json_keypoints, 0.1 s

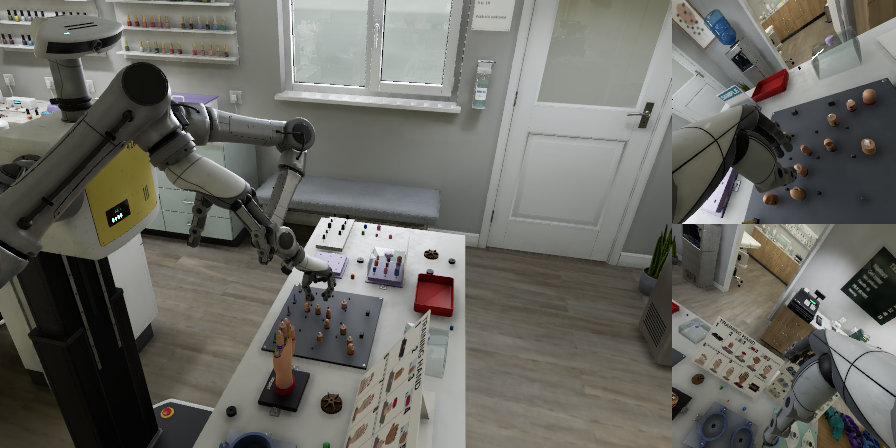R 514 -259 573, 0 0 -100, 100 0 0, 104, tips 9 -10 133, 25 112 135, 7 113 135, -11 113 131. L 500 265 69, 0 0 -100, -87 -50 0, 22, tips 15 -31 134, 26 -70 136, 7 -70 135, -11 -43 71. Base. Camera 811 -812 951, -20 85 -49, 97 24 1
{"right": {"points": [514.6, -258.7, 692.8, 452.5, -258.6, 573.0, 576.2, -258.6, 572.7], "thumb": [8.8, -10.0, 133.1], "index": [24.9, 112.2, 134.9], "middle": [6.5, 112.7, 135.3], "ring": [-11.4, 113.1, 131.3]}, "left": {"points": [499.4, 264.9, 188.7, 481.2, 255.0, 68.6, 518.0, 275.9, 68.8], "thumb": [15.4, -31.3, 134.0], "index": [25.9, -70.1, 135.7], "middle": [6.9, -69.6, 135.2], "ring": [-10.7, -43.3, 70.9]}, "base": [0.0, 0.0, 0.000]}

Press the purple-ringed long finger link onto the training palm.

{"right": {"points": [514.6, -259.1, 692.7, 452.6, -259.0, 572.8, 576.3, -258.9, 572.6]}, "left": {"points": [499.6, 264.8, 188.8, 481.3, 254.9, 68.7, 518.2, 275.9, 68.8], "thumb": [15.3, -31.7, 134.1], "index": [25.6, -70.4, 135.5], "middle": [6.9, -69.0, 134.8], "ring": [-10.8, -43.3, 71.6]}, "base": [0.0, -0.1, 0.000]}
